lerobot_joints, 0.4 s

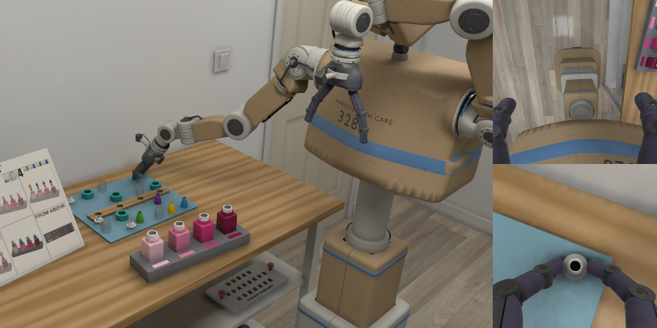R joints 10 33 67 43 -3 -44 94, 203 -822 24, 18 -51 -84, -94 -33 0, 23, tips 0 -20 146, 0 20 146. L joints 153 -6 -108 88 -63 64 -81, 283 19 509, 0 0 -100, 0 -100 0, 126, tips 0 75 146, 0 -74 147. Torso joints 684. Base. Camera 1285 671 973, -67 -60 -44, -70 72 7
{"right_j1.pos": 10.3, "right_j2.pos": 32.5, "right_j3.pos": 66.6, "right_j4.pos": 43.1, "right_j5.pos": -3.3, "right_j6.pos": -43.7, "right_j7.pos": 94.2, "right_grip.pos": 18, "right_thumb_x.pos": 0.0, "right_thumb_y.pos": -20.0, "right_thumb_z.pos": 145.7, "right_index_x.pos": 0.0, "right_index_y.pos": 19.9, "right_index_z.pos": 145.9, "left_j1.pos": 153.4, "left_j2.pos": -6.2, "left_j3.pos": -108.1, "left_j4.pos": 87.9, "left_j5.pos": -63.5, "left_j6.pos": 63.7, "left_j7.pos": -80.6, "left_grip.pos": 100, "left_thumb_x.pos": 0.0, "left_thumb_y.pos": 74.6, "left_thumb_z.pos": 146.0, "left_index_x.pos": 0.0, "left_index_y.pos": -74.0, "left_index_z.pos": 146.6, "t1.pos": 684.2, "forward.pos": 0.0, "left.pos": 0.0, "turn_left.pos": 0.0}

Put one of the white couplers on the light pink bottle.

{"right_j1.pos": 9.8, "right_j2.pos": 31.5, "right_j3.pos": 67.0, "right_j4.pos": 46.8, "right_j5.pos": -3.4, "right_j6.pos": -46.4, "right_j7.pos": 94.3, "right_grip.pos": 6, "right_thumb_x.pos": 0.0, "right_thumb_y.pos": -13.4, "right_thumb_z.pos": 143.5, "right_index_x.pos": 0.0, "right_index_y.pos": 10.3, "right_index_z.pos": 143.7, "left_j1.pos": 153.4, "left_j2.pos": -6.0, "left_j3.pos": -108.1, "left_j4.pos": 88.0, "left_j5.pos": -63.5, "left_j6.pos": 63.7, "left_j7.pos": -80.6, "left_grip.pos": 100, "left_thumb_x.pos": 0.0, "left_thumb_y.pos": 74.6, "left_thumb_z.pos": 146.0, "left_index_x.pos": 0.0, "left_index_y.pos": -74.0, "left_index_z.pos": 146.6, "t1.pos": 684.2, "forward.pos": 0.1, "left.pos": 0.0, "turn_left.pos": 0.0}
